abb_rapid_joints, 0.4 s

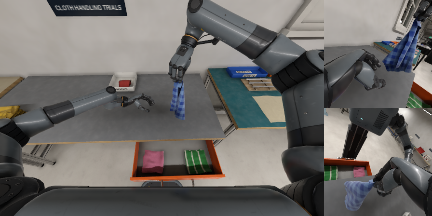R joints 84 49 -60 82 131 -100 -82, 535 -81 1172, -1 0 -100, -77 64 1, 0, tips 13 37 123, 24 49 124, 6 53 126, -13 47 121. L joints 43 64 -59 99 141 -29 -17, 539 74 969, -30 -77 -56, -89 43 -12, 40, tips 17 -18 124, 26 -75 125, 6 -75 124, -15 -75 121. Torso joints 736. Base. Head 0 52. Camera 125 0 1484, 62 0 -79, 0 -100 0
T_ROB_R: MoveAbsJ [84.2,49.5,-60.0,81.9,130.7,-100.1,-82.0], vmax, fine, tool0;
T_ROB_R: g_MoveTo 0.0;
T_ROB_R: Set_thumb [13.3,37.3,123.5];
T_ROB_R: Set_index [23.6,48.6,124.3];
T_ROB_R: Set_middle [5.6,53.4,125.5];
T_ROB_R: Set_ring [-12.6,47.4,121.2];
T_ROB_L: MoveAbsJ [42.7,64.1,-59.3,98.9,141.1,-28.7,-16.8], vmax, fine, tool0;
T_ROB_L: g_MoveTo 40.1;
T_ROB_L: Set_thumb [16.9,-18.1,123.7];
T_ROB_L: Set_index [26.1,-74.9,124.7];
T_ROB_L: Set_middle [5.6,-74.5,124.5];
T_ROB_L: Set_ring [-15.1,-75.1,121.5];
Set_torso [736.1];
Set_base [0.0,0.0,0.0];
Set_head [-0.1,52.0];

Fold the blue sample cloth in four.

T_ROB_R: MoveAbsJ [84.1,49.5,-60.1,82.0,130.6,-100.0,-82.0], vmax, fine, tool0;
T_ROB_R: Set_thumb [18.5,54.3,117.2];
T_ROB_R: Set_index [22.8,39.6,120.0];
T_ROB_R: Set_middle [5.6,46.9,122.3];
T_ROB_R: Set_ring [-12.1,47.4,121.2];
T_ROB_L: MoveAbsJ [32.5,59.8,-52.1,101.4,139.8,-21.3,-10.3], vmax, fine, tool0;
T_ROB_L: Set_thumb [17.0,-18.3,122.9];
T_ROB_L: Set_index [26.2,-75.0,124.7];
T_ROB_L: Set_middle [5.6,-74.7,124.5];
T_ROB_L: Set_ring [-15.5,-74.8,121.5];
Set_torso [737.3];
Set_head [0.0,52.0];
